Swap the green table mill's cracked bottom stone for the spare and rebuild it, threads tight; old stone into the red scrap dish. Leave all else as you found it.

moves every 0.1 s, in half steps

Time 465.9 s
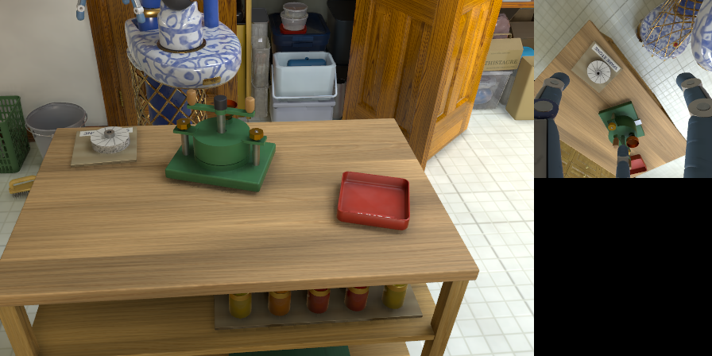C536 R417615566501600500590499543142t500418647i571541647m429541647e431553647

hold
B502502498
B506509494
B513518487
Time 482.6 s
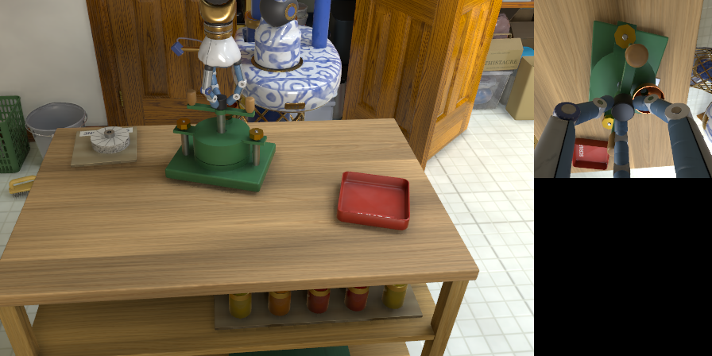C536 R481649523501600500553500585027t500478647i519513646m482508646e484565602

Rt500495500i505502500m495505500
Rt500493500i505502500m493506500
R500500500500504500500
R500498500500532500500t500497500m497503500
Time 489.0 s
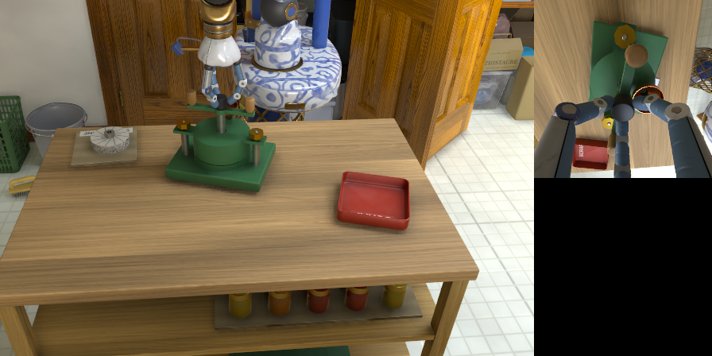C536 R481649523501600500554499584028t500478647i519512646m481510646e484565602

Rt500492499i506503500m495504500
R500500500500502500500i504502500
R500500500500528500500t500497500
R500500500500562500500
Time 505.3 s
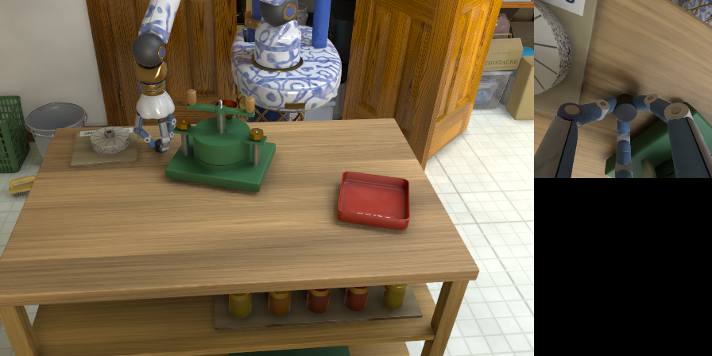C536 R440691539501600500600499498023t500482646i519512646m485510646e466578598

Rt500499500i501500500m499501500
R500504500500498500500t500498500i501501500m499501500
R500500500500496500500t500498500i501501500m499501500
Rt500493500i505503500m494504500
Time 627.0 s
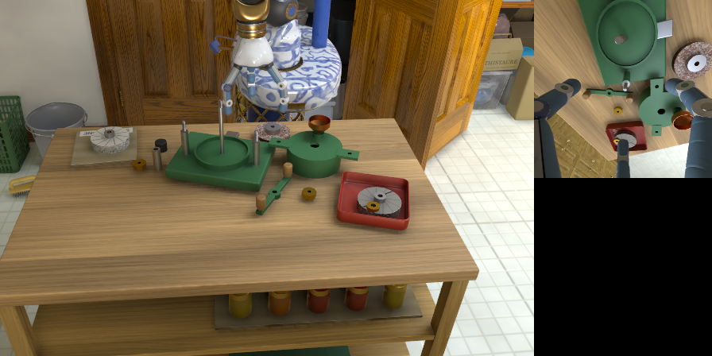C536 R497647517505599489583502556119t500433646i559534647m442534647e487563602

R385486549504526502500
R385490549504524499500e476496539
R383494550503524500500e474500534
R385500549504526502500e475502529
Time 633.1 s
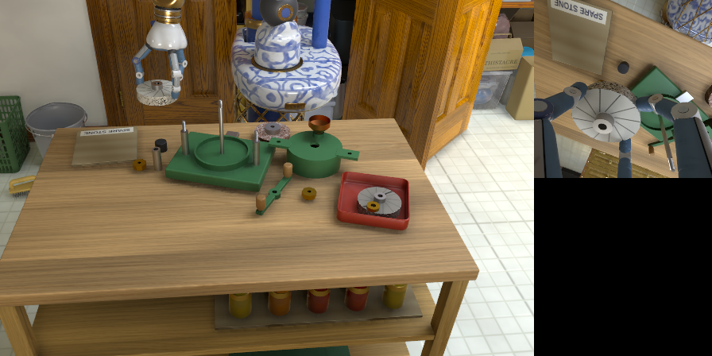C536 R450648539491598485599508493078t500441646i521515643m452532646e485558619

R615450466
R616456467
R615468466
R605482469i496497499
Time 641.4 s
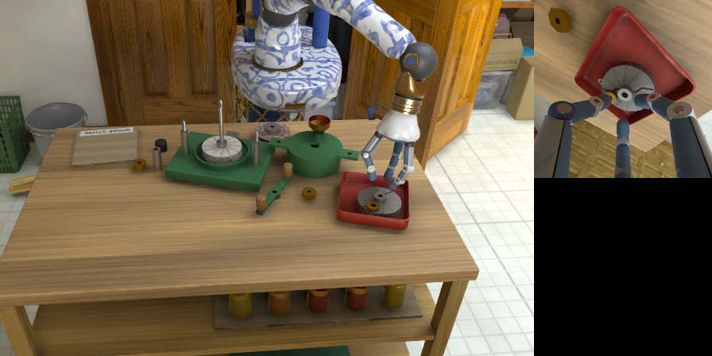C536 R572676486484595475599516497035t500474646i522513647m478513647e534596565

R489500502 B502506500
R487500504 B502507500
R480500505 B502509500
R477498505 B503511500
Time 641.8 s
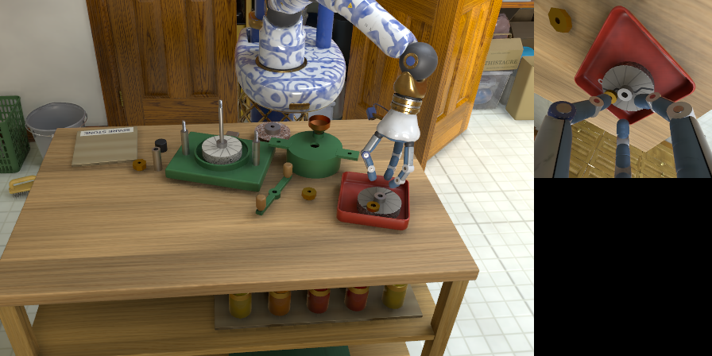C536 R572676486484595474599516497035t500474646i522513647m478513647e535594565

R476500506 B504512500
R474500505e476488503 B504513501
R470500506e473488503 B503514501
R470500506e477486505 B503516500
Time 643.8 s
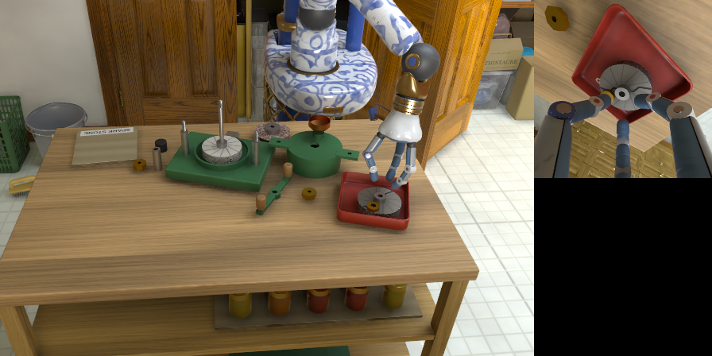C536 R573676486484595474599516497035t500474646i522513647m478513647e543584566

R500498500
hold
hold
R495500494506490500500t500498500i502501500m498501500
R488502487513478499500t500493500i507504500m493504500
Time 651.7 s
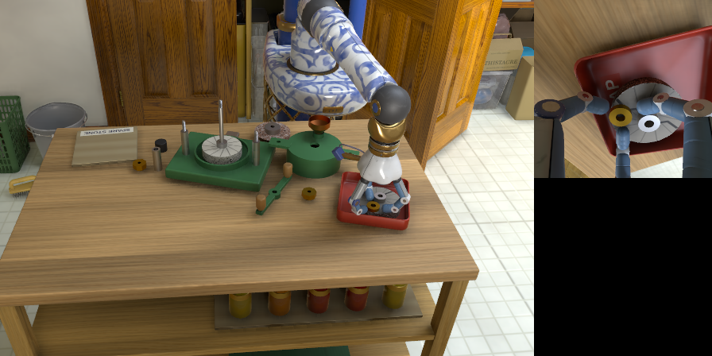C536 R566690477501600500582499558039t500473633i523514632m476514632e538611552

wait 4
Rt500502500i499499500m501499500
Rt500505500i496498500m504498500
Rt500505500
R501500501t500504500i496498500m504498500
Rt500503500i496497500m504498500
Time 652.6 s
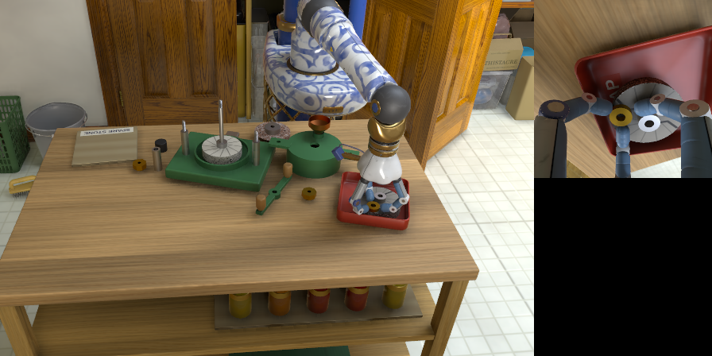C536 R566690477501600500582499558030t500477633i520512632m480512632e538611552

Rt500503500m504498500
Rt500503500i496497500m504497500
Rt500503500i496498500m504497500
Rt500500499i499500499m501499499
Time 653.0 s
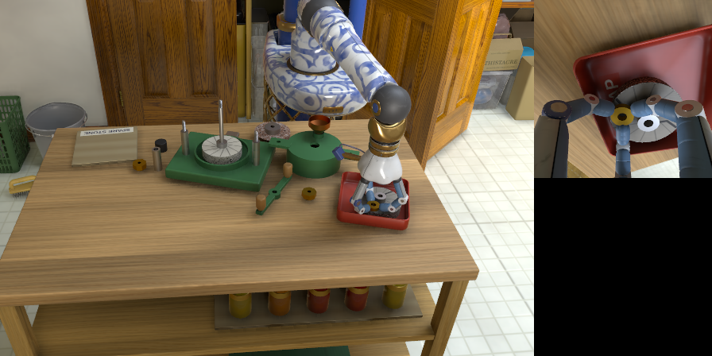C536 R566690477501600500582499558024t500480633i517509633m483510633e538611552

Rt500502498i497498497m504498497
Ri496498497
Rt500503498m505497497
hold
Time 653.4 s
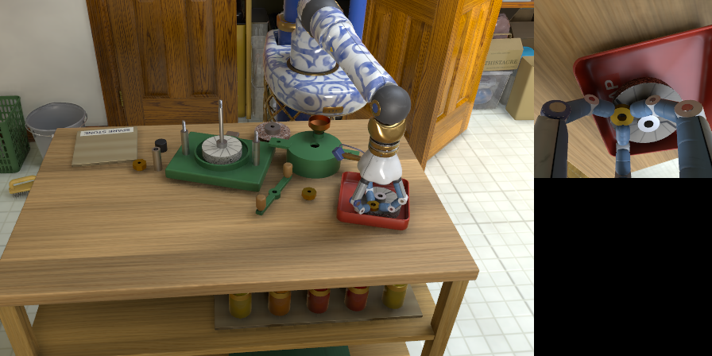C536 R566690477501600500582499558023t500480632i516509632m483510632e538611552

hold
R500494500
R500490500
R500488500
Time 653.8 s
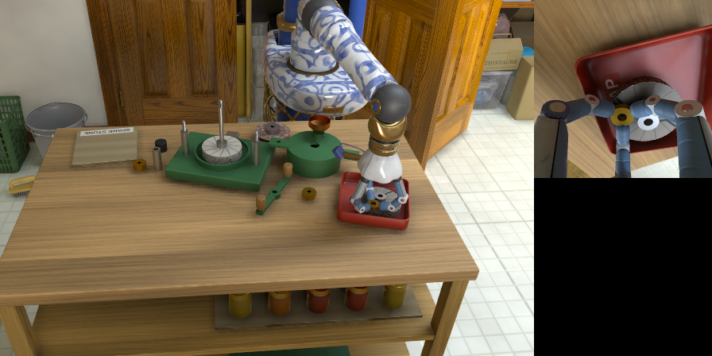C536 R566689477501600500582499558023t500480632i516509632m483510632e538611552

R500486500
R499482501
R499482501
R500486500
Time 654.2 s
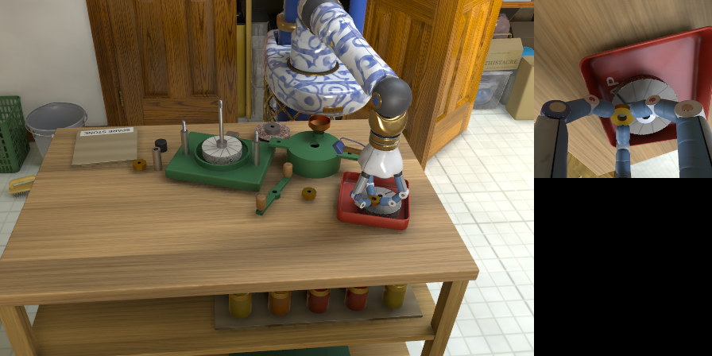C536 R566686477501600500582499558023t500480632i516509632m483510632e538610553

R500490500
R500494500
hold
hold
hold
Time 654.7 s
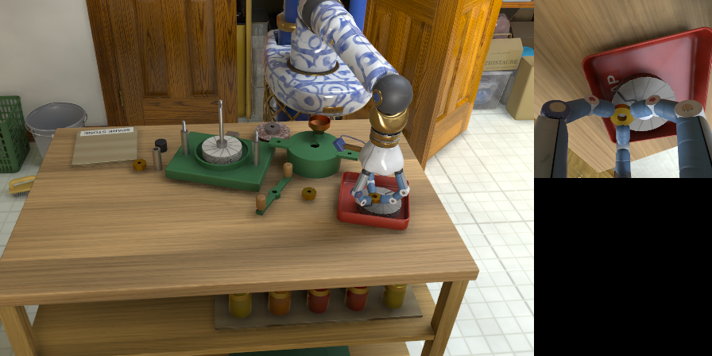C536 R566684477501600500582499558023t500480632i516509632m483510632e538609553

hold
R503498503
R504498507
R509498513
R513500518
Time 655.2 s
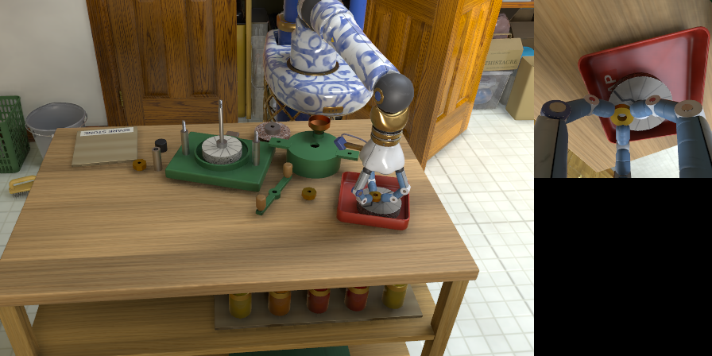C536 R567684478501600500582499558023t500480632i516509632m483510632e538607553

R516502521
R515504519
R512506516
R509504513
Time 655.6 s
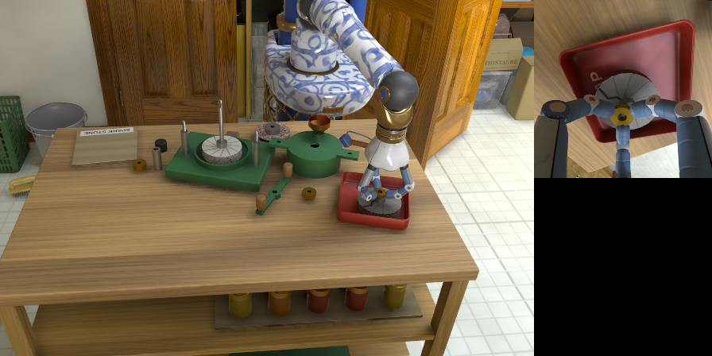C536 R570685482501600500582499558023t500480632i516509632m483510632e537604555

R505504509
hold
R500502500
hold
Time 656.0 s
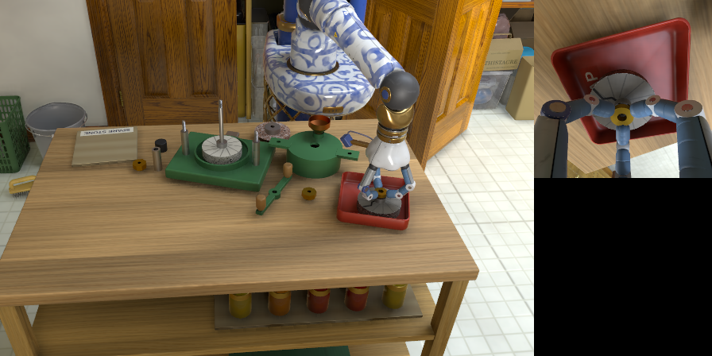C536 R570686483501600500582499558023t500480632i516509632m483510632e536603555

hold
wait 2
R501504501
R501508501
hold
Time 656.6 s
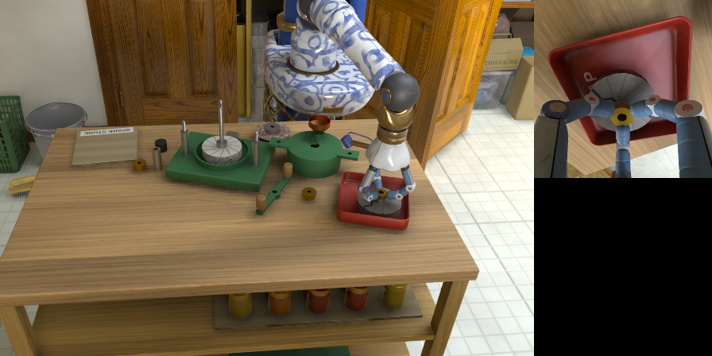C536 R571687483501600500582499558023t500480632i516509632m483510632e536604555

hold
hold
Rt500501500i498499499m502498499
Rt500500499i499500500m501500500
Rt500499500i501501500m499501500
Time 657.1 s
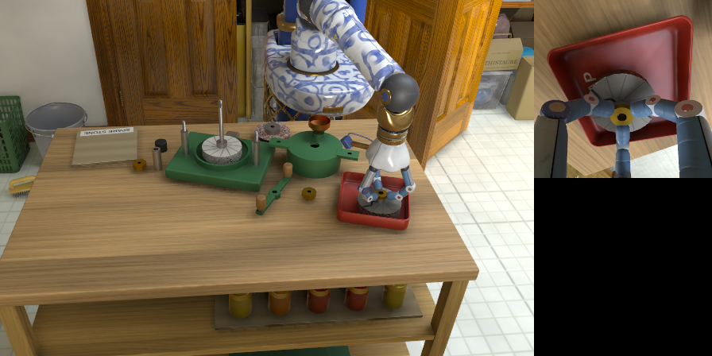C536 R571687483501600500582499558024t500479632i517509632m483510632e536604555

Rt500498500i502501500m499501500
Rt500498500i502501500m498501500
Rt500497500i503501500m497501500
Rt500495500i505503500m495503500
hold
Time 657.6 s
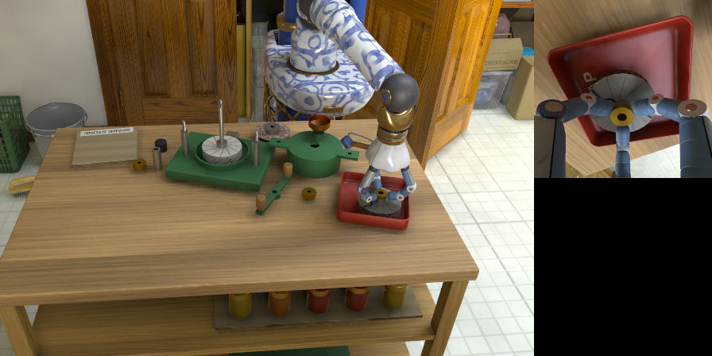C536 R571687483501600500582499558031t500476632i520511632m479512632e536604555

Rm497502500
hold
Ri501501501
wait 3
R499490501
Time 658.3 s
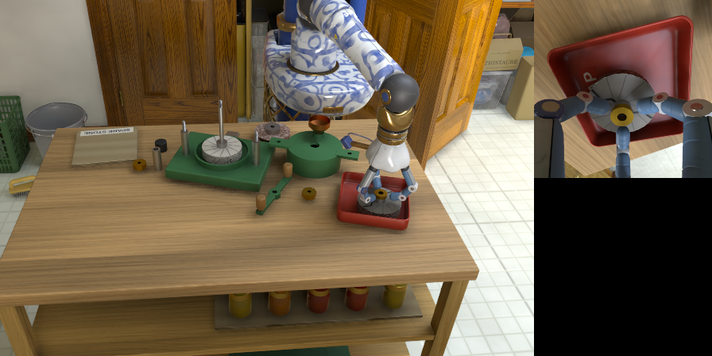C536 R571687483501600500582499558038t500473632i523513633m477513633e536604555

R499480501
R499466501
R500458500
R500462500
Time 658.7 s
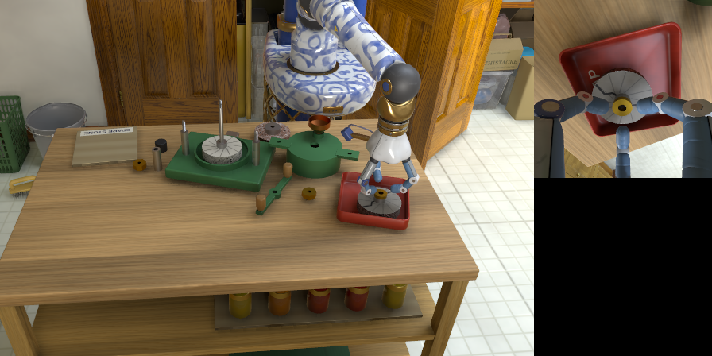C536 R570680483501600500582499557038t500473632i523513633m477513633e536601556

R500472500500500500500
R500486500
hold
hold
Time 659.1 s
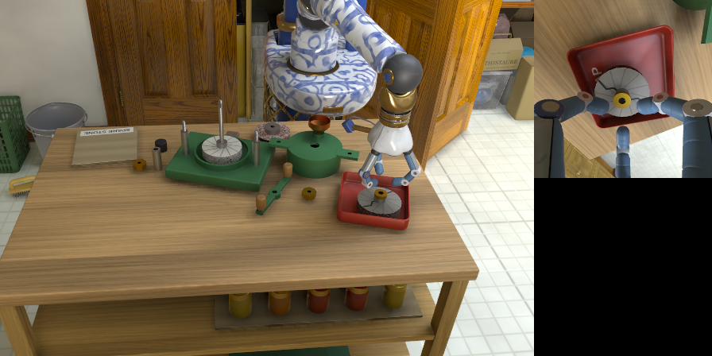C536 R570677483501600500582499557038t500473632i523513633m477513633e537599557

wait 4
R500500500
hold
hold
Rt500498503i502501502m498501502
Rt500486510i512507510m488507510
Rt500467516i529517516m471517516
Rt500454512i539523512m461523512
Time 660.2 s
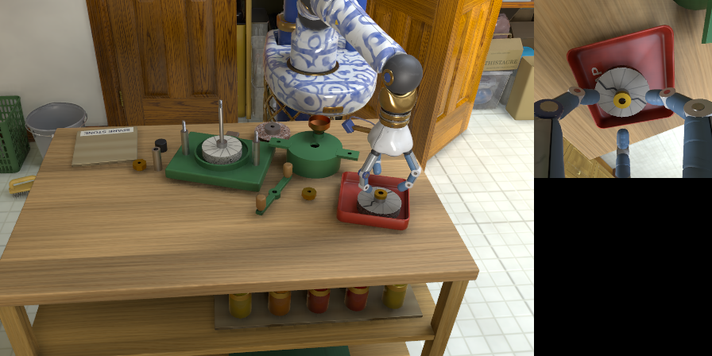C536 R570677483501600500582499557082t500450646i542524647m458524646e537599557

Rt500463505i535520504m465520504
Rt500476498i522513498m478513498
hold
hold
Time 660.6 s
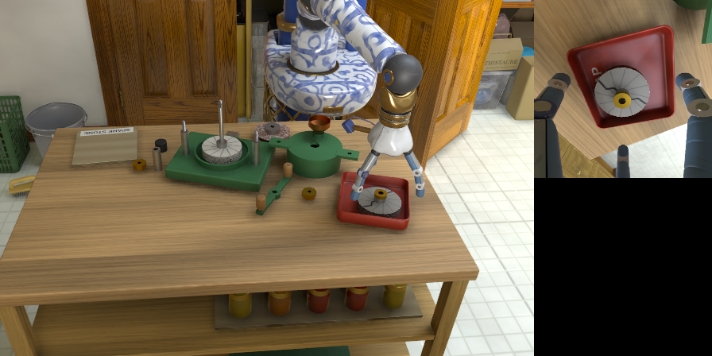C536 R570677483501600500582499558142t500419647i570541647m430541647e537599557

hold
Rt500509500i495497500m505497500
Rt500513500i490494500m510494500
Rt500512500m510494500
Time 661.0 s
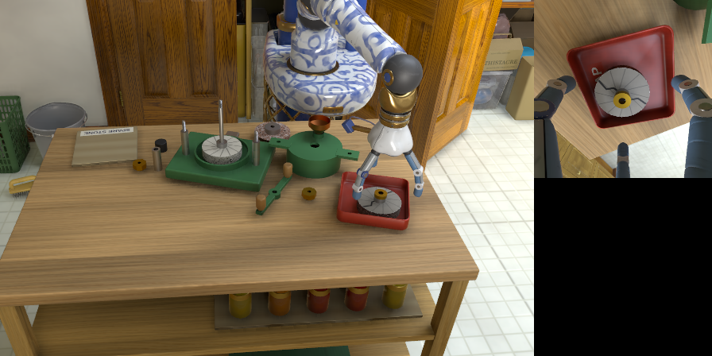C536 R570677483501600500582499558129t500428647i563537647m437537647e537599557

Rt500508500i491495500m510494500
Rt500506500i491495500m510494500
Rt500505500i491495500m510494500
Rt500505500i491495500m510494500
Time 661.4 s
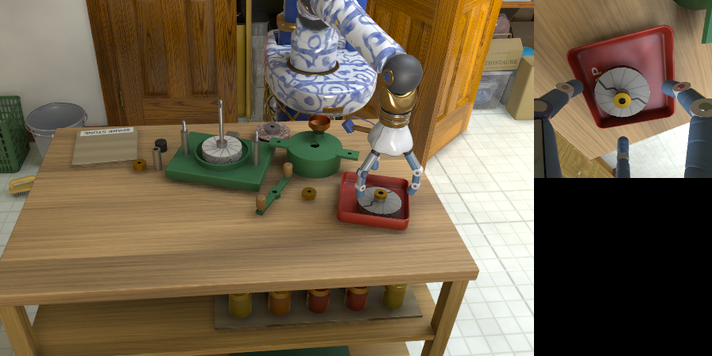C536 R570677483501600500582499558107t500436647i553531647m448530647e537599557

Rt500506500i491495500m510494500
Rt500507500i491495500m510494500
Rt500508500i491495500m510494500
Rt500508500i491494500m510494500
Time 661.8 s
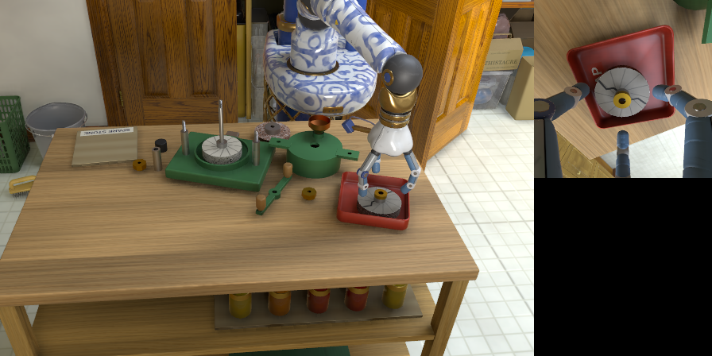C536 R570677483501600500582499558084t500445647i543525647m460523647e537599557

Rt500508500i490494500m510494500
Rt500508500i490494500m511494500
Rt500509500i489494500m511494500
Rt500512500i489494500m510494500
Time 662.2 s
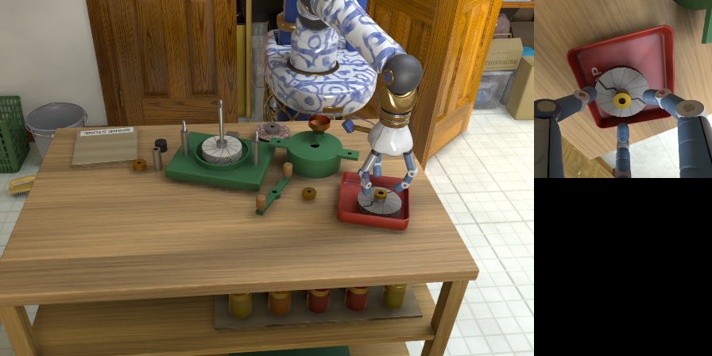C536 R570677483501600500582499558059t500455647i531518647m472516647e537599557

Rt500512500i490494500m505497500
Rt500513500i494497500m504498500
Rt500512500i496498500
Rt500503499i494497498m506497498
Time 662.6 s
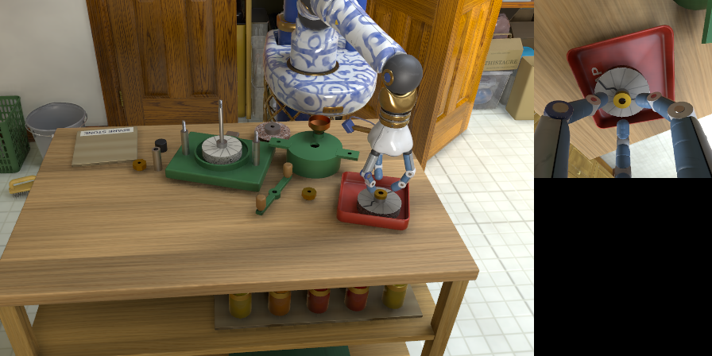C536 R570677483501600500582499558039t500471647i523514647m477513647e537599557

Rt500502500i499499500m501499500
Rt500503500
Ri502501500
Rm499501500
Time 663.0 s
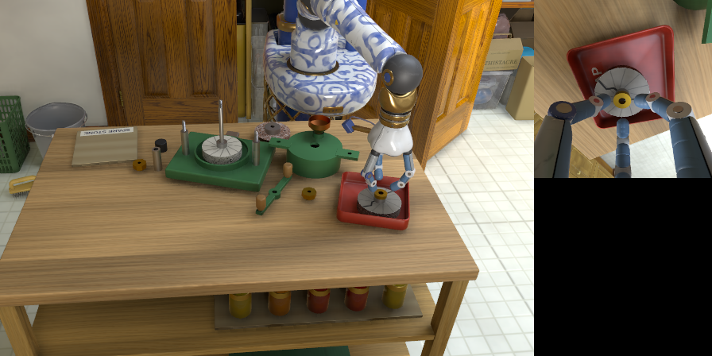C536 R570677483501600500582499558035t500474647i522513647m478513647e537599557

hold
hold
R500500500494500500500
R500500503489500499500
R498500510480498499500
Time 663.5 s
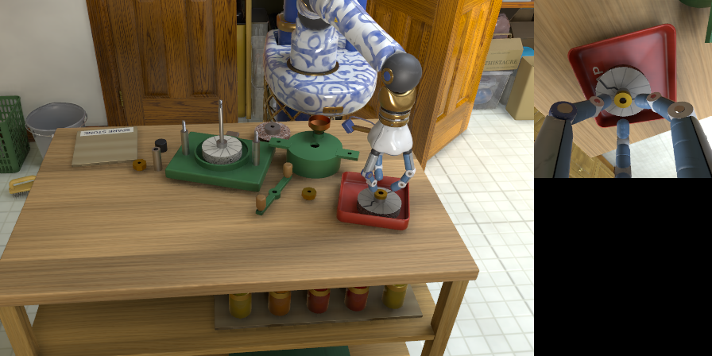C536 R571677483501600496582501558036t500474647i523513646m478513647e535597558

R498500513472496499500
R499498514469494499500
R499498511472494499500
R500500508477496499500
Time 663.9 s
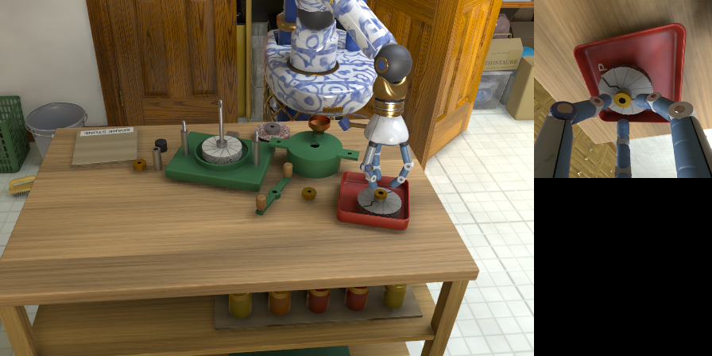C536 R570677485503597475580513559036t500474647i523513646m478513647e530585566

R500500508486498499500
hold
R500500500499500499500
hold
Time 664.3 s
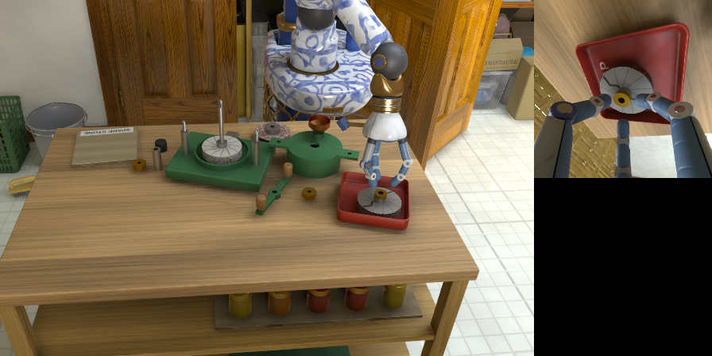C536 R570677486504595469579516559036t500474647i523513646m478513647e529582568

hold
R501510501e496506496
R501522501e496510493
R500528500e500512492
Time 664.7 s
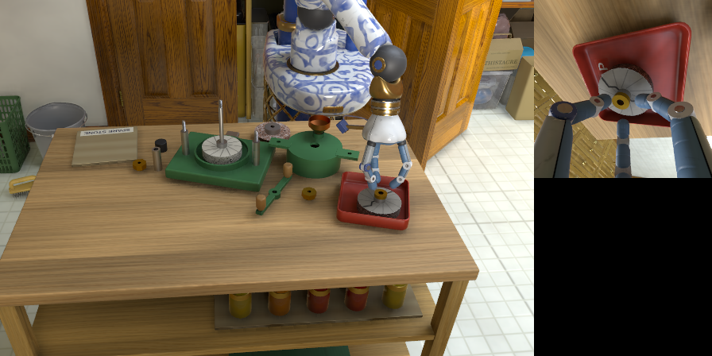C536 R570679486504595469580516559036t500474647i523513646m478513647e529583568

R500528500e503512492
R500522500e502508493
R500512500t500503500i498499500m502498500e502504496
R501506501t500509500i493496500m507496500e500502497
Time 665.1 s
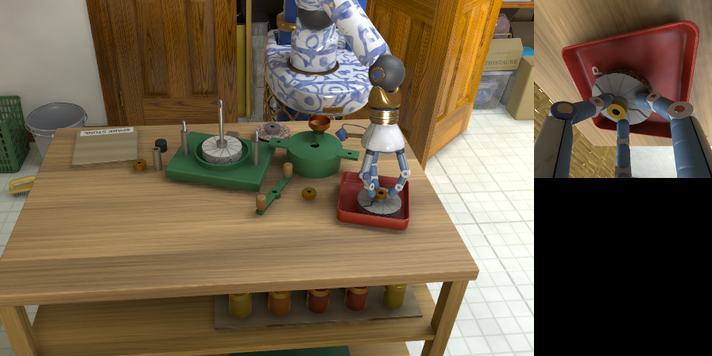C536 R571684486504595469579516559035t500475647i523513646m478513647e529585566

R501504501t500513500i490494500m510494500
R500502500500502500500t500502500i490494500m503498500
Rt500503498i499500499m504496498
R500504500500502500500t500505496i498499497m508493495
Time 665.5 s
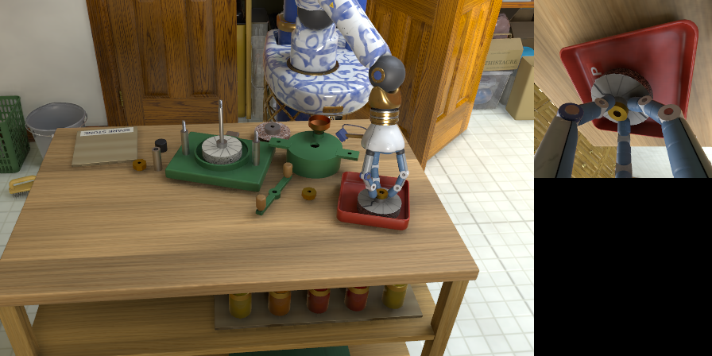C536 R571684486504595469580516558023t500479648i513508646m481513648e530585566

R500504500499504499500t500509496i497499496m509492494
Rm508493495
R500502500501502499500t500508497i498499499m507492496
Rm506491497
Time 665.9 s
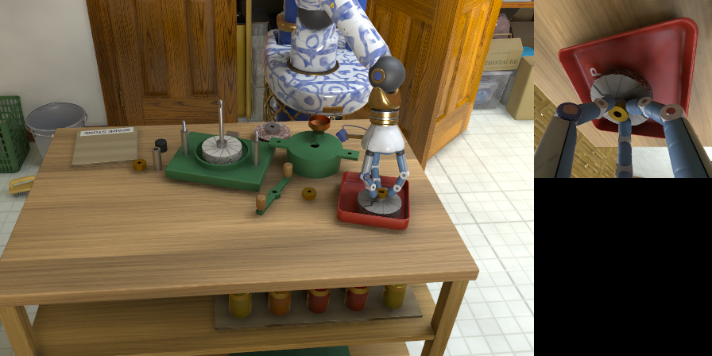C536 R571685486504595469581515556020t500480647i511507643m483513646e530585566

R499500499500502500500
R500500500500502500500
R500502500500502500500
hold
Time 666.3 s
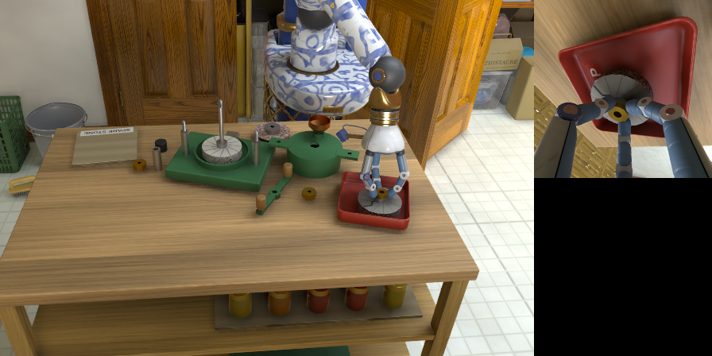C536 R571685486504595469582515555020t500480647i511507643m482513647e530585566

hold
R499488501
R494474503501502499500
R475456512501506499500
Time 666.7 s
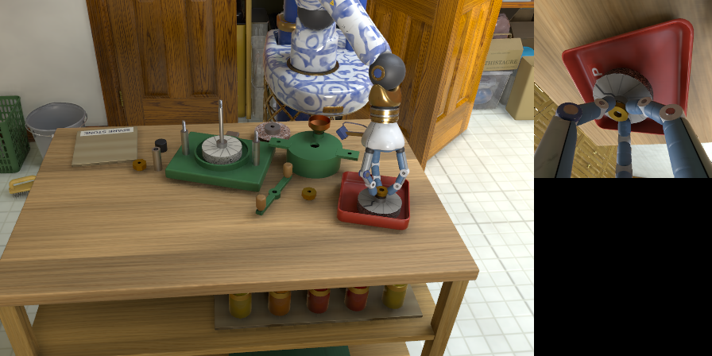C536 R570682486504595469583515555020t500480647i511507643m482513647e529584567

R451442523500508500500m507490495
R425438536501516501500
R407438544503522500500
R400442548503526500500
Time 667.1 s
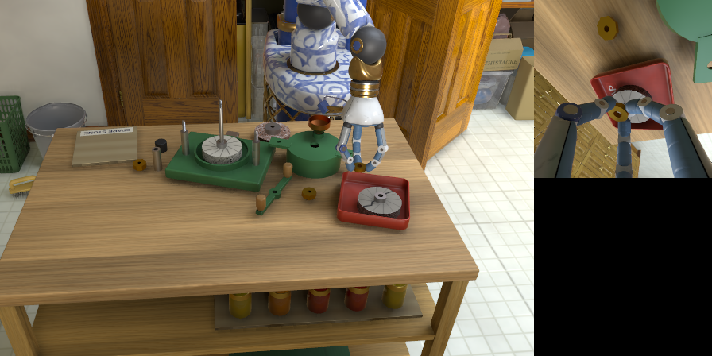C536 R555669493500595469588515545020t500480647i511507643m482513647e523573578

R399446549503526500500
R397450551503526500500
R394452550503526500500e477466570
R394454550503526500500e481472566
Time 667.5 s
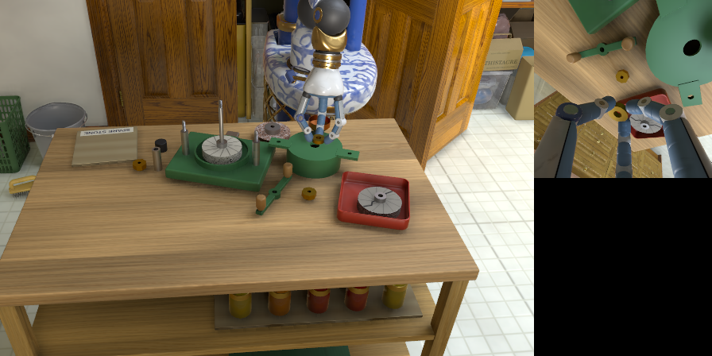C536 R533658503495595470595514528020t500480647i511507643m482513646e518564593

R393456552501526501500
R394458550501526501500
R393460552500526500500
R392464550500526500500
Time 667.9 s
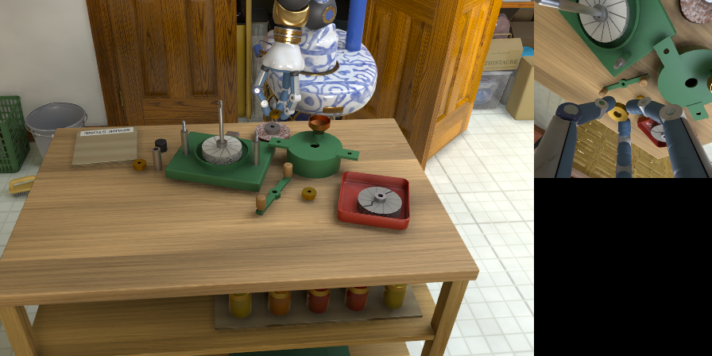C536 R510649513489595472599514509020t500480647i511507643m482513646e517558607

R390468552500526503500m506489496
R399476549500522503500
R407486544499518501500
R433502531500510500500
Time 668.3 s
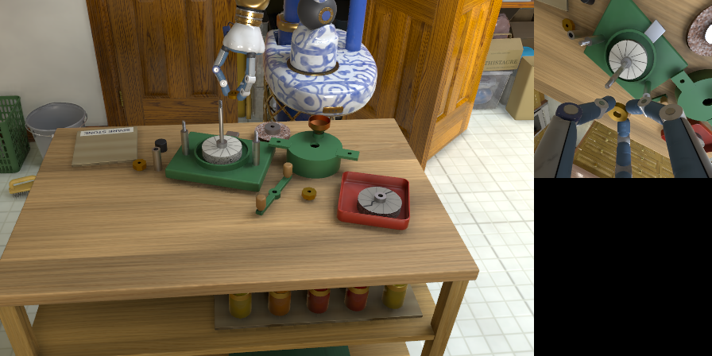C536 R488644523484595473599515493020t500480647i511507643m481512647e517556614

R462514518
R485512508501502501500
hold
R501500499
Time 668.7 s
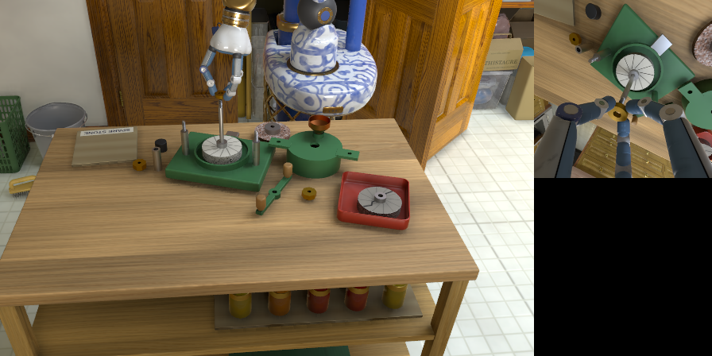C536 R482646525483595474598515491021t500480647i511507643m481512647e515557615

hold
hold
hold
R499502499
R496506496
